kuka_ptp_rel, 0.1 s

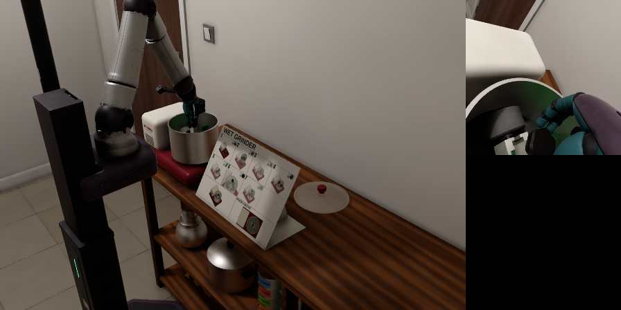R joints -23 32 -3 119 -61 -13 45, 475 207 236, 1 -2 -100, 77 64 0, 50, tips 15 14 124, 24 80 126, 7 80 126, -10 41 66, -21 39 60. Torso joints 836. Base. Camera -463 -1245 1054, 54 68 -50, 77 -63 -3

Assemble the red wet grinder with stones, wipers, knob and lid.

PTP_REL {A1 -0.50, A2 0.79, A3 -2.15, A4 -1.62, A5 -7.82, A6 -4.87, A7 2.30}
GRIP(50.0)
